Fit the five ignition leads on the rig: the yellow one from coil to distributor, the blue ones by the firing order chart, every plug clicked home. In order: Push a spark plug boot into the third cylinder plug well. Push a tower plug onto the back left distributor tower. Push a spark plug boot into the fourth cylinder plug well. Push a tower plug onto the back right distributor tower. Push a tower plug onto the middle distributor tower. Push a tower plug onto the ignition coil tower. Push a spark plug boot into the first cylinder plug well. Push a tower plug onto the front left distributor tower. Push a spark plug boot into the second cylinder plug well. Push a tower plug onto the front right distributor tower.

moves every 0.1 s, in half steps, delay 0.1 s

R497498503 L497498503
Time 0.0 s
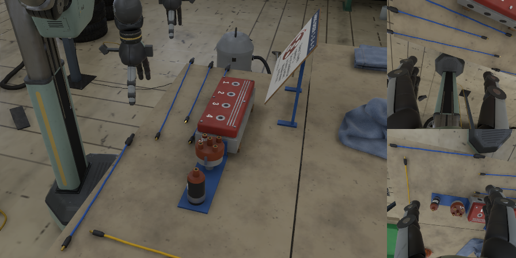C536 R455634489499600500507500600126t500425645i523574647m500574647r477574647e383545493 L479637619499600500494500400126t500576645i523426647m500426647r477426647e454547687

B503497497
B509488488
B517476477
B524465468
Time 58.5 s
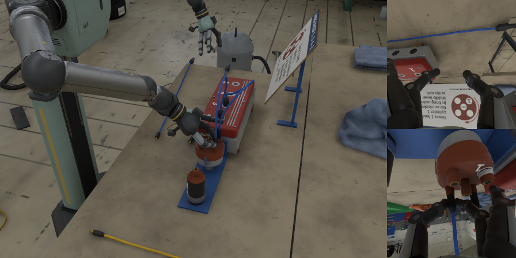C536 R515683484572569495513494599007t500487643i523578645m500512646r477586642e411598442 L526670646541588476551500586045t500532645i523397629m500469646r477398629e446593715

R499494502
R499494502
hold
hold
R500494500
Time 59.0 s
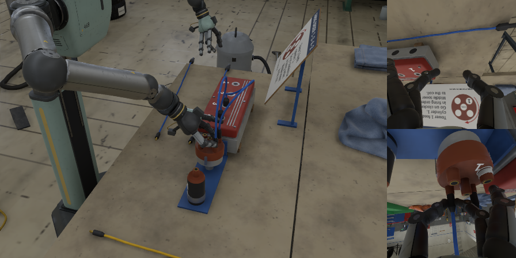C536 R515683484571570495513494599007t500486643i523578645m500512646r477586642e411596442 L527670645540588476551500586045t500532645i523397629m500469646r477398629e446593715

Rt500522489m500465478
R500498500t500508497m500487495
R500500500t500499500m500500501
Rm500501500
R497500501
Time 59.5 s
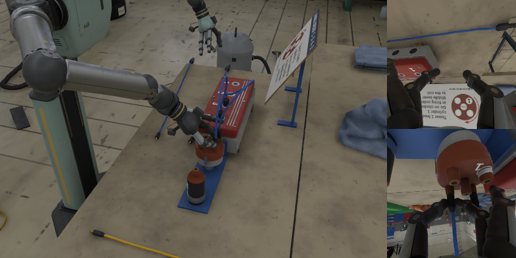C536 R515683484571570495513494599010t500485643i523578645m500513646r477586642e411596442 L526670645541588476551500586045t500532645i523397629m500469646r477398629e446593715

R487488501t500500499m500500499
R472474499t500498499m500502499
R463470496t500492500i500508496m500509499r500505496
R462478493t500488501i500514492m500512500r500509494
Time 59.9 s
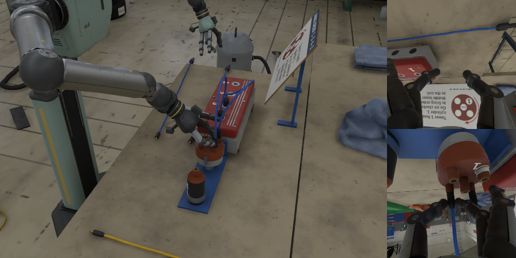C536 R512680484571570495513494599013t500484643i523578645m500514646r477586642e409595441 L527670645540588476551500586045t500532645i523397629m500469646r477398629e446593715

R476488495t500486502i500514492m500513501r500512491
Rt500491502i500512492r500510492
Rt500495501i500510492
Ri500508494r500503497
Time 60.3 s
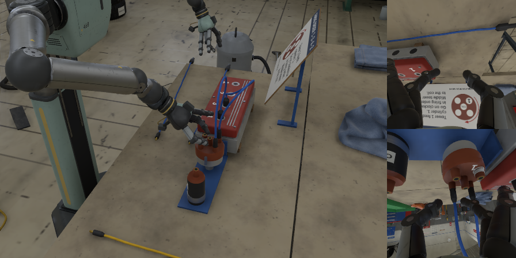C536 R507677483572570495513494599038t500471644i523593637m500527646r477596635e404594439 L526670645541588476551500586045t500532645i523397629m500469646r477398629e446593715

Rt500499500i500507494r500505496
Rt500493502m500507502
R496498498t500478505m500522504
Rt500464503m500536502r500504496
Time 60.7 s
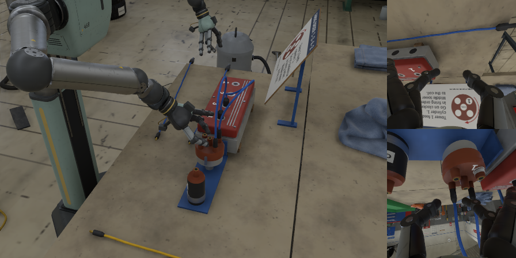C536 R508677483571570495513494599043t500469645i523601630m500530647r477598634e404594439 L526670645540588476551500586045t500532645i523397629m500469646r477398629e446593715

Rt500464499m500538498r500503497
Rt500471495r500503497
Rt500482495
hold
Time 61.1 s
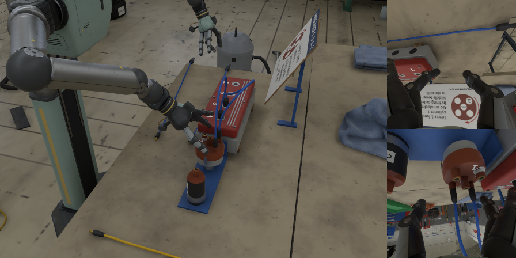C536 R508677483571570495513494599118t500433648i523602629m500569648r477599632e404594439 L527670645540588476551500586045t500532645i523397629m500469646r477398629e446593715

hold
R484498491502500505500t500501500m500499500r500503497
R466496482502500512500t500505500m500496500
R449498471503502519500t500508500m500492500
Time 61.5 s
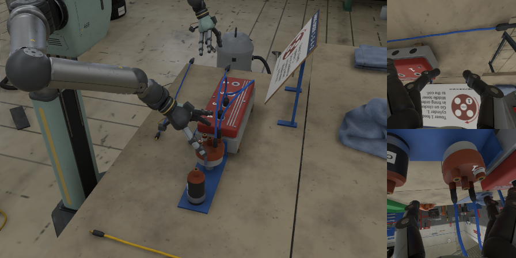C536 R506678483570571495513494599126t500425645i523602629m500573647r477600632e403594439 L527670645540588476551500586045t500532645i523397629m500469646r477398629e446593715

R436502461505502524500t500510499m500490499e465478490
R434506456506502528500t500510499m500490499
R436510455506502528500t500509500m500490500
R437516453505502530500t500507500m500490500
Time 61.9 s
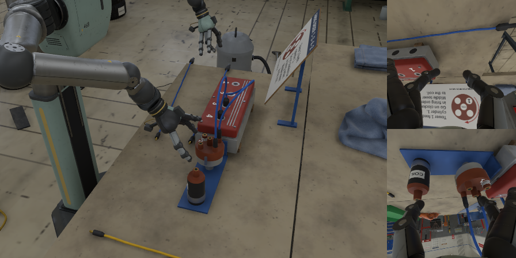C536 R492678474556583497516493598105t500437645i523602629m500560647r477599632e393590436 L526670645541588476551500586045t500532645i523397629m500469646r477398629e446593715

R438518451505502530500t500506500m500489500
R440516452505502530500t500506500m500489500
R438518451505502530500t500507500m500489497
R440518452506502528500t500508500m500489492
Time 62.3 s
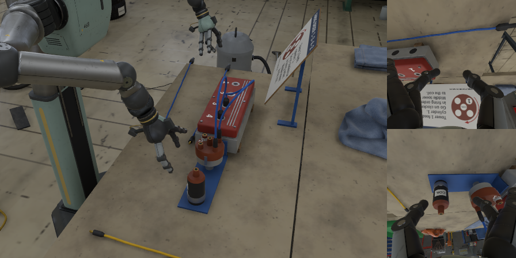C536 R480682465539592500518493598088t500443645i523602629m500549647r477599632e389589436 L526670645540588476551500586045t500532645i523397629m500469646r477398629e446593715

R440520452504502528500t500508500m500488488e497492501
R440520452503502529500t500509498m500489487 Le505502498
R442518453505502530500t500509495m500496493
R442518453505502530500t500509492m500497495
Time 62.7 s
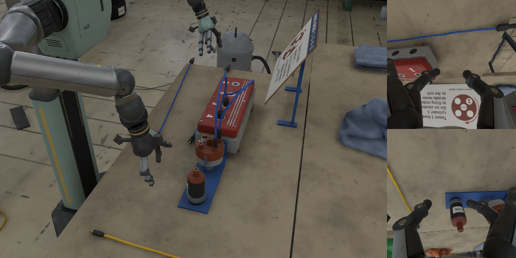C536 R467687454518598503521493597065t500451645i523602629m500534635r477599632e387588435 L526670645540588476551500586045t500532645i523397629m500469646r477398629e446594715

R436524450505502530500t500509489m500497498
R440520452506502528500t500509487
R440520452506502528500t500509491m500500499
R440520452503500529500t500506500i500498502m500492497r500502498
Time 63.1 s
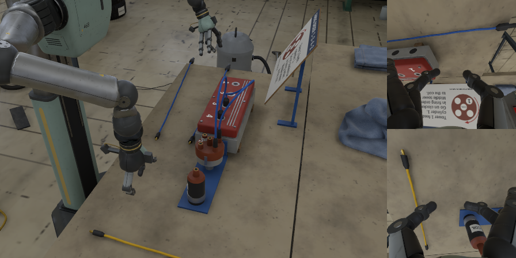C536 R453691444497600508524494597048t500464634i523602629m500530631r477599632e389588436 L526670645540588476551500586045t500532645i523397629m500469646r477398629e446593715

R439524454503500529500t500496503i500501500m500499500r500504497
R441524454503502529500t500498499
R442526453503502529500t500501497
R442530453506502528500t500505498i500499501m500493498r500501499
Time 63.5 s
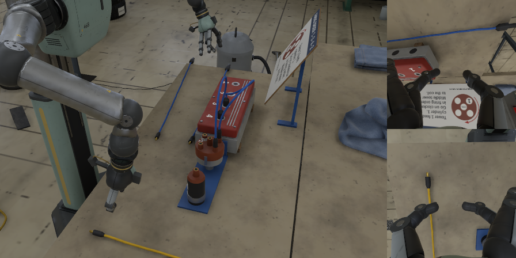C536 R440696433475596511526496596043t500466632i523603629m500527630r477601631e396589437 L526670645541588476551500586045t500532645i523397629m500469646r477398629e446593715

R444536458506502528500t500511497i500497503m500482492r500496503
R452544463504502528500t500501499i500501499m500502500r500501499
R464550472502500522500t500500499m500507503
R480542485501500513500t500497500m500512504
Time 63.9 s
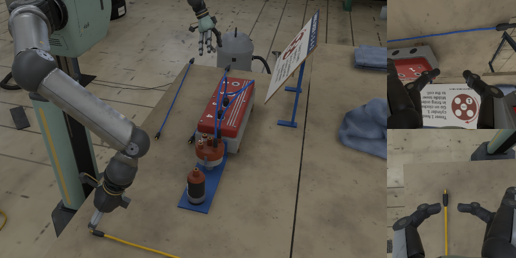C536 R428704424456588516529497596027t500473628i523600631m500517626r477600632e409597441 L526670645541588476551500586045t500532645i523397629m500469646r477398629e446593715

R493528497500500506500r500501499
R497512501t500499500
hold
R497500501500500500500
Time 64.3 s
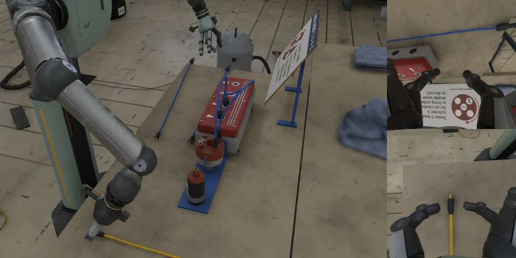C536 R426711422450585517529499596041t500470628i523603629m500529630r477602629e416603445 L527670645540588476551500586045t500532645i523397629m500469646r477398629e446593715

hold
hold
R498506499500502500500t500503500m500499500
R498516499500504500500t500506500m500495500
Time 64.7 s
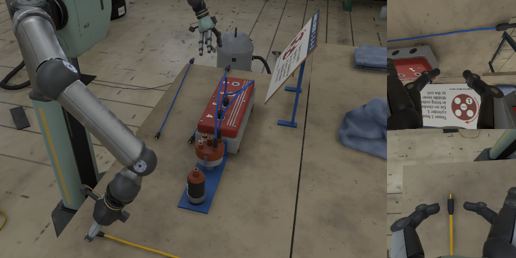C536 R426711422450585517529498596042t500470629i523603629m500529630r477602629e416604445 L526670645541588476551500586045t500532645i523397629m500469646r477398629e446593715

R498522499500506500500
R499526497500506500500m500495500
R499528497500506500500t500503500m500496500
R498526499t500502499i500498502m500493498r500498502
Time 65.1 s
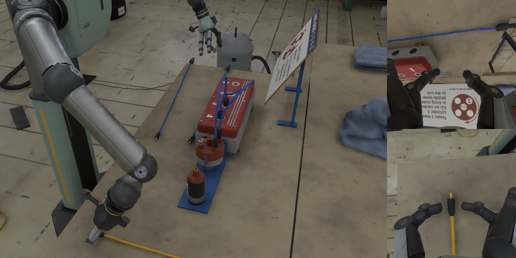C536 R426716422450585519533498594032t500475629i523603629m500525630r477602629e419609447 L526670645541588476551500586045t500532645i523397629m500469646r477398629e446593715

R498520499t500498500i500499500m500499500r500501500
R497516501t500501500r500499501
Rt500505498i500499501m500491497r500496504
R501508503t500511495i500498502m500481491r500491508
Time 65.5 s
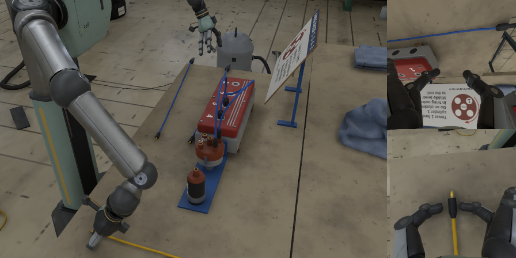C536 R426720421451585521534497594028t500475628i523600632m500521630r477606625e420613449 L526670645541588476551500586045t500532645i523397629m500469646r477398629e446593715

Rt500500501i500504496m500502501r500496503
Rr500496503
Rt500496503m500505505r500496504
Rt500505499i500501499m500486495r500495505
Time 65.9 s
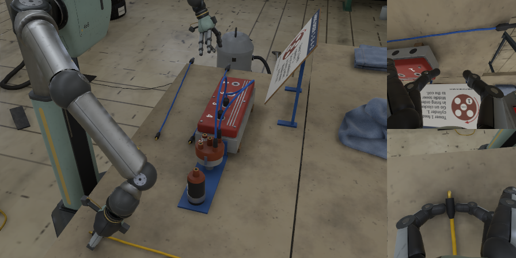C536 R426720421452585522534495594019t500480627i523599632m500517629r477606626e420614449 L526670645540588476551500586045t500532645i523397629m500469646r477398629e446593715

R497504501494502504500t500513494i500499501m500473485r500493506
Rt500518490i500496503m500470478r500494505
Rt500517490i500495504m500476483
Rt500518490i500494504m500475483r500493506
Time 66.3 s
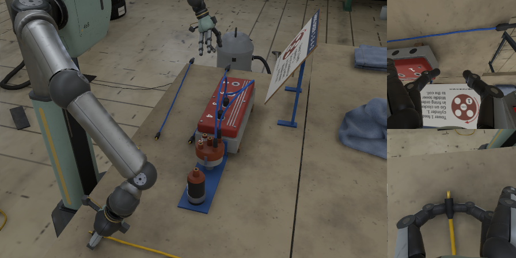C536 R426720421452585522535496594010t500482627i523596635m500510627r477606625e420613449 L526670645541588476551500586045t500532645i523397629m500469646r477398629e446593715

Rt500518490i500494504r500492507
Rt500519489m500474480
Ri500494504m500473479
Ri500494504
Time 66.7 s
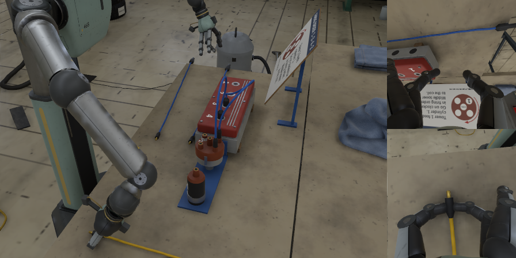C536 R426720421452585521535496594009t500483628i523590639m500510629r477605626e420613449 L526670646541588476551500586045t500532645i523397629m500469646r477398629e446593715

hold
hold
R499484502495500502500i500500499
R503462510494500500500
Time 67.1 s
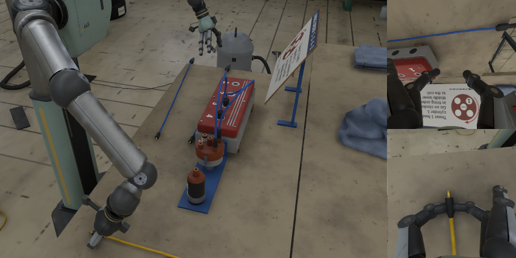C536 R426720421452585521535496594009t500483628i523584643m500510629r477605626e420613449 L526670646541588476551500586045t500532645i523397629m500469646r477398629e446593715

R512446535495500491500t500518488i500499500m500473478r500494505
R522442563496498483500t500515490i500494503m500476482r500494505
R531448584494496478500t500512493i500493503m500481487r500494505
R538462593495496476500t500508495i500493503m500486491r500493505
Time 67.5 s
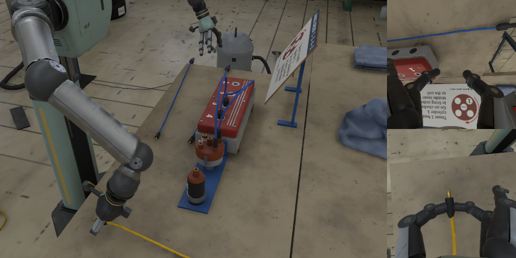C536 R429710428458589518533496594009t500483628i523583643m500510630r477597633e408601441 L527670645540588476551500586045t500532645i523397629m500469646r477398629e446593715

R540476598495496474500t500508496i500495502m500486492r500493504
R542482599498496473500i500498501r500493504e463486489
R540484598498496473500t500510494m500484489r500493504e474490494
R540484598498494473500t500512493i500501499m500481487r500494504
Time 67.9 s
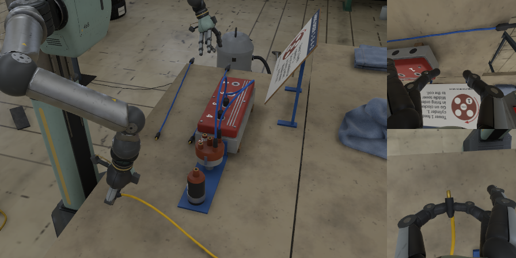C536 R438705449474596513529495596009t500483628i523576646m500510630r477589639e396595437 L526670645541588476551500586045t500532645i523397629m500469646r477398629e446593715

R536488597498494473500t500510494i500501500m500484489r500494503
R538488598498496473500t500508496m500487492r500494503
R538486598496496472500t500509495i500501500m500485490r500494503
R538486598496496472500t500508496m500487492
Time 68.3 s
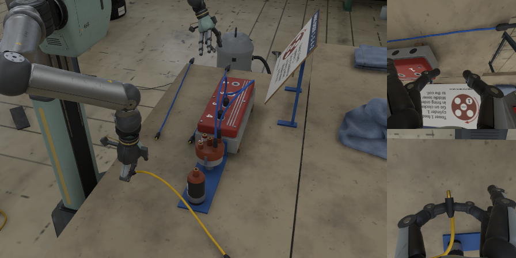C536 R448702470493599509524493597009t500483628i523577646m500510630r477582643e394595436 L526670645540588476551500586045t500532645i523397629m500469646r477398629e446593715

R537486599498494473500t500509495m500485490
R538488598497494475500t500508496m500487492
R538488598495494474500e562510519
R538488598496496472500t500509495m500485490e569508526
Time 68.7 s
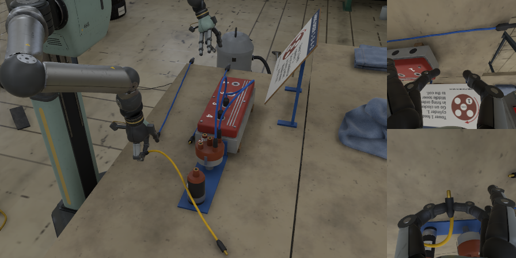C536 R457699491512599506519492598009t500483628i523577646m500510630r477578645e401598438 L526670645540588476551500586045t500532645i523397629m500469646r477398629e446593715

R538488598498496473500e573512532
R538486598498494473500t500510494m500484489e579516541
R539486596496494472500t500509495m500485490e587518552
R542484593495494474500t500511494m500482488
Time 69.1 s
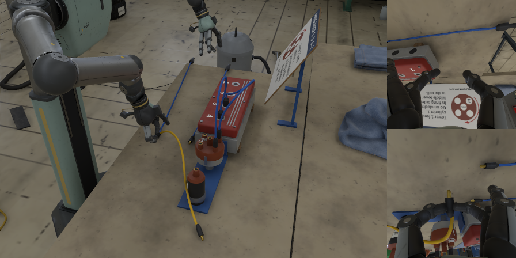C536 R468696515534594504513491599009t500483628i523577646m500510630r477578645e423601448 L526670645540588476551500586045t500532645i523397629m500469646r477398629e446593715

R552474579495494474500t500513492m500480485
R563464562496496472500t500511494m500482488r500499500
R567452521496496472500t500508496i500499500m500486492
R567446480496494472500t500509495m500485490e482476482
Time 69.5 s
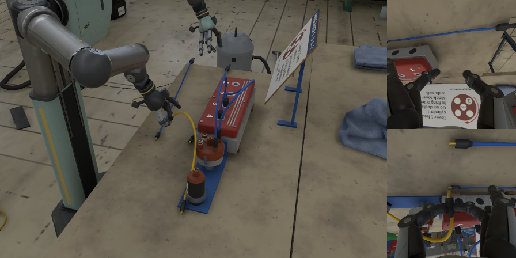C536 R481690531552586502507493599009t500483628i523577646m500510630r477577645e435601458 L527670646540588476551500586045t500532645i523397629m500469646r477398629e446593715

R560444447496494472500e444476451
R552446426496494472500t500508496i500501500m500486491
R545450415496496472500r500501500
R542454413493496474500t500510495m500484489
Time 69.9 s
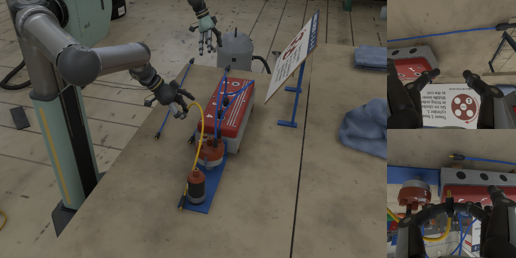C536 R493680521565576502503495600009t500483628i523576646m500510630r477576645e425598450 L527670645541588476551500586045t500532645i523397629m500469646r477398629e446593715

R544454414493494474500t500512493m500481486
R547458416496494472500t500514492m500478484
R548468418495496474500t500515490m500476481e434504476
R549480427496496477500t500517489i500500499m500474478e461506489
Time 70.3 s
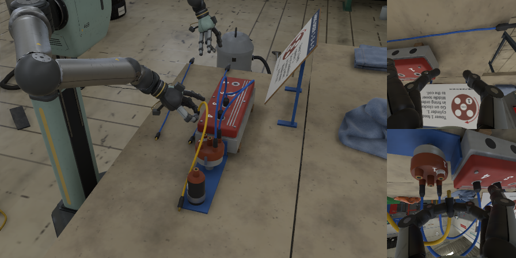C536 R504670503578562502499498600009t500483628i523577646m500510630r477578645e405598440 L526670646541588476551500586045t500532645i523397629m500469646r477398629e446593715

R542498455498496484500t500518488m500473477e492508499
R528514479
R515512495t500517489m500474478
R503504499t500513492i500499501m500478483r500499501
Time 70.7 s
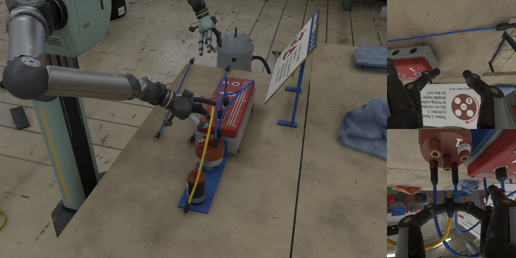C536 R514670492585553503496500600009t500483628i523577645m500510630r477578645e402599439 L527670645540588476551500586045t500532645i523397629m500469646r477398629e446593715

Rt500510494i500498501m500482487r500497501
Rt500507496m500486491
Ri500499500r500499500
R498500499i500501500r500502499
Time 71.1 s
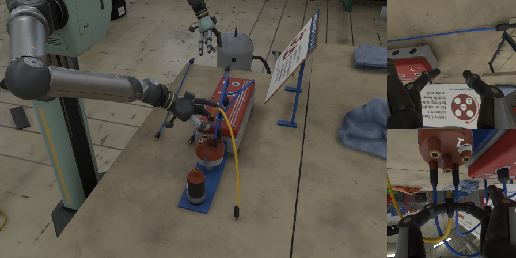C536 R514670492585553503496500600009t500483628i523576646m500510630r477575646e401600439 L526670645540588476551500586045t500532645i523397629m500469646r477398629e446593715

hold
R497510503500500494500
R493522501501500487500
R492526499501498487500t500509496i500501500m500485490r500501500
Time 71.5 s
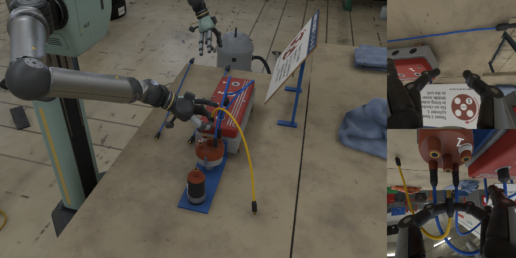C536 R514670493586552503496500600009t500483628i523577646m500510630r477577645e401601439 L527670645540588476551500586045t500532645i523397629m500469646r477398629e446593715

R493524497500498489500
R494524500502500490500t500508496m500486491
R496524500501500492500
R496520498
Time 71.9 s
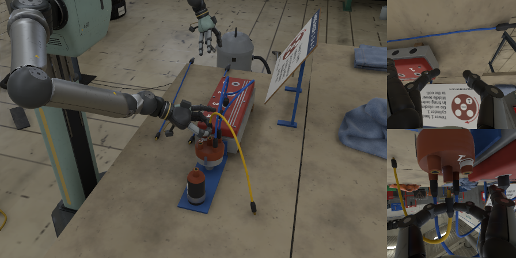C536 R513676493589544504496499600009t500483628i523578645m500510630r477578645e401607439 L526670645541588476551500586045t500532645i523397629m500469646r477398629e446593715

R497514501
R497512501
R498512499
R496508498t500509495m500485489
